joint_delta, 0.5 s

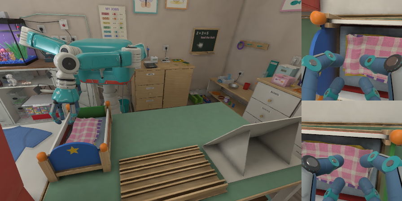R joints 112 18 -90 73 -83 82 100, 504 13 210, 26 -12 -96, -88 39 -28, 32, tips 0 -23 123, 23 0 123, 0 22 123, -22 0 123. L joints 94 29 -71 52 -93 78 -72, 653 94 212, 27 -11 -96, -41 -91 -1, 32, tips 0 23 123, 23 0 123, 0 -23 123, -23 0 124. Torso joints 389. Base. Camera 1035 460 546, -86 -9 -50, -12 99 3

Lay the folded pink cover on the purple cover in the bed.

R504516504523504503505525t500484500i516500500m500516500r484500500 L501524502545503512532526t500517500i517500500m500484500r483500500
